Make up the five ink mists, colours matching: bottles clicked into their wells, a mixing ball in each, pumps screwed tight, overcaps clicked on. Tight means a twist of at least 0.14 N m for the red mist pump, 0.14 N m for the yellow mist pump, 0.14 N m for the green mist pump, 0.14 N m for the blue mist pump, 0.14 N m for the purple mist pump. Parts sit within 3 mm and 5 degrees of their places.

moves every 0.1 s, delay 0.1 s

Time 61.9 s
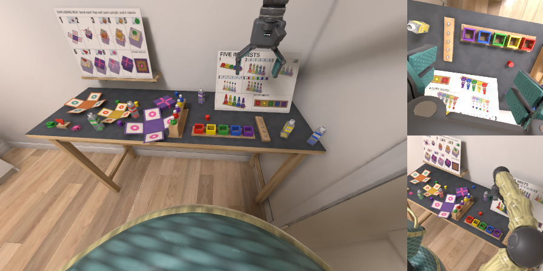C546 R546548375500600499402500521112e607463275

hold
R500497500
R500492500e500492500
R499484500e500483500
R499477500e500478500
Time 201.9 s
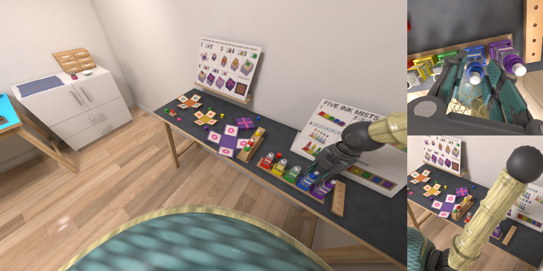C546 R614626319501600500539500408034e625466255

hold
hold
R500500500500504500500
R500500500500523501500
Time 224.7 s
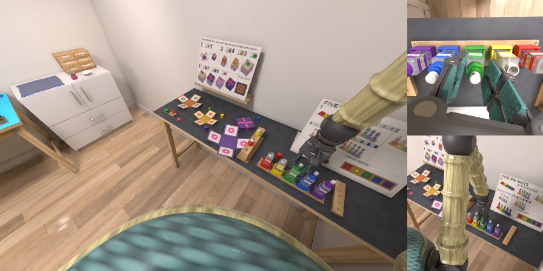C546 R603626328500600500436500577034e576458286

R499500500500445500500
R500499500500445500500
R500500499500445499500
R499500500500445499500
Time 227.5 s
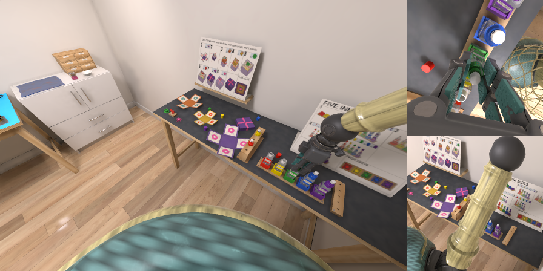C546 R603626328500600500441500419022e614464269

R500503500500556500500
R500503500500556500500
R500503500500557500500
R500503500500557501500
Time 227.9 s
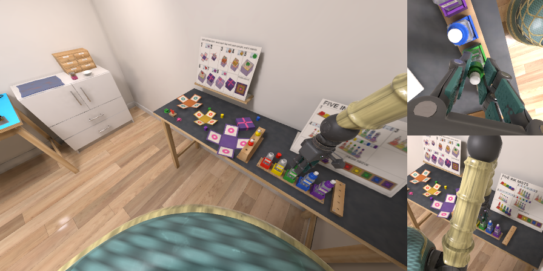C546 R603626328500600500401500489022e596459277

R500503500500556501500
R500503500500556501500
R500503500500556500500
R499503500500557500500
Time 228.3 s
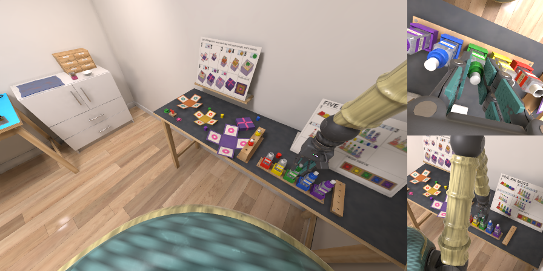C546 R603626328500600500425500566022e583458283

R499503500500557501500
R500503500500556501500
R500503500500556501500
R500503500500557500500e469508517
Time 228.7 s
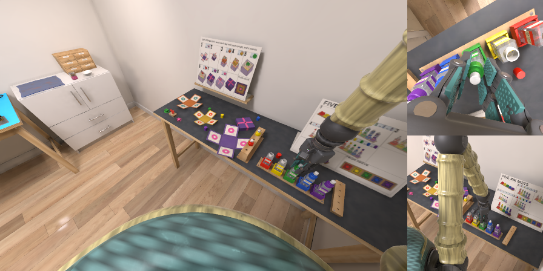C546 R603626328500600500497500600022e569459290

R500503500500555500500
R500503500500546500500
R500502500500535500500
R499502500500521500500
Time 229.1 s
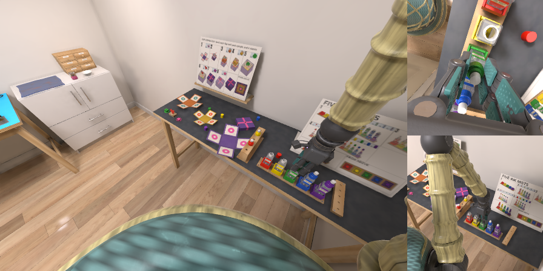C546 R603626328500600500563500578023e556462296

R500502500500512500500
R500501500500507500500
hold
hold
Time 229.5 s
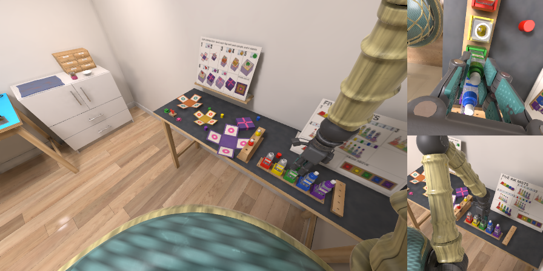C546 R603626328500600500572500569022e552464298

R500501500500503500513
hold
hold
hold
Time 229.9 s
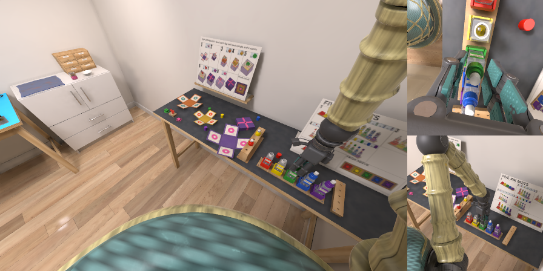C546 R603627328500600500574500568036e551464298

hold
hold
R499494500
R499487500
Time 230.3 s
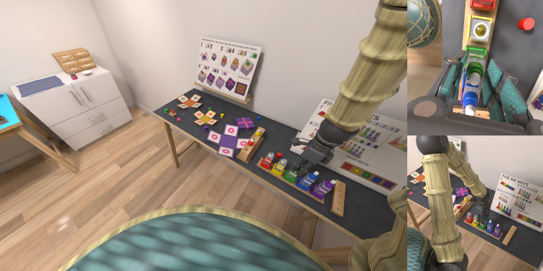C546 R603627328500600500574500567036e551464299

R499477499
R499471501500498500500
R496475510500490500500
R491484520500480500500
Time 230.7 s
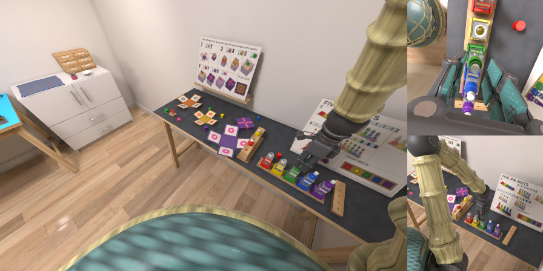C546 R602617329500600500572500569036e544461293

R485493534500468500500
R480498543500459500505
R477501548500458500500
R476503549500461500510
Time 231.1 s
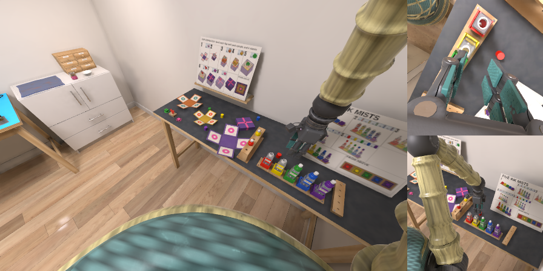C546 R595614344500600500530500595040e544460291

R476505549501463500500
R477506549501464500500
R477507549501462500500
R477507548501461500500
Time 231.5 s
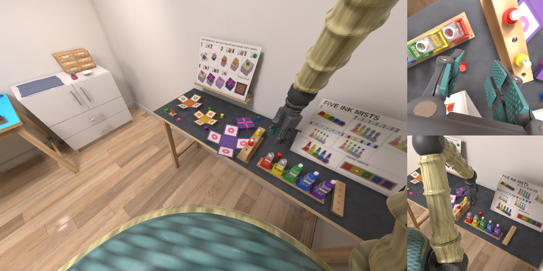C546 R585616365500600499475501597046e548464298

R479507543500462500500
R483505536500465500500
R488504525501474501500
R493502514501484501500
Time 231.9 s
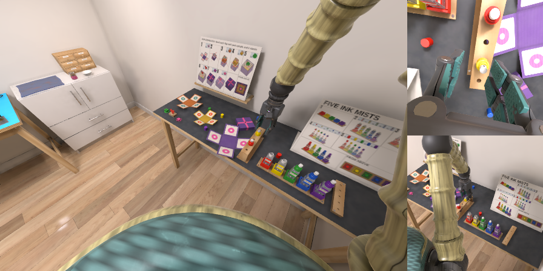C546 R577619382501600499429501570046e555469306

R497501506
R498500502501498500500
hold
hold
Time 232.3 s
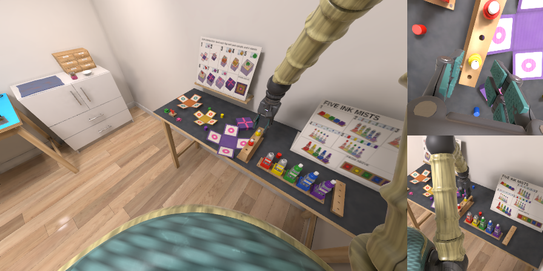C546 R576619385500600500422500563046e558470307

hold
hold
R500506500500500500489
R500513500
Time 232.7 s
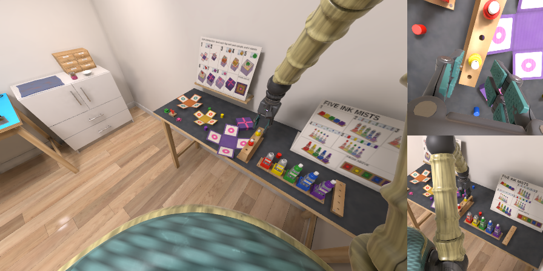C546 R576619385500600500422500563046e558470307

R500521500
R500524500
R500520500
R500513500
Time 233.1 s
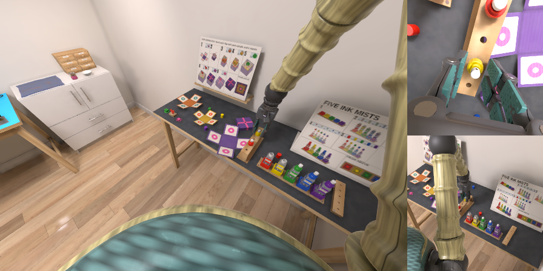C546 R576628384500600500422500563035e559474312

hold
hold
R499500500
R499500500500500500465
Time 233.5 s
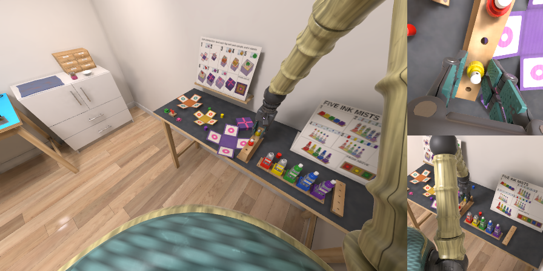C546 R576630385500600500422500563035e560476314

hold
hold
R500500499
hold
hold
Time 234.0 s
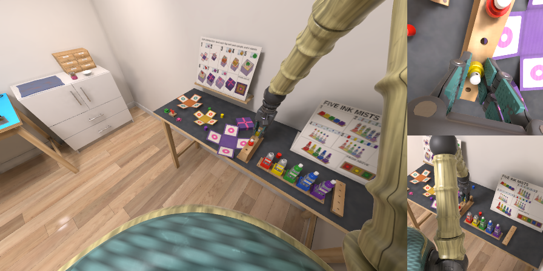C546 R576631384500600500422500563023e559476314

hold
R500494500
R500486500
R500474500
R500465500
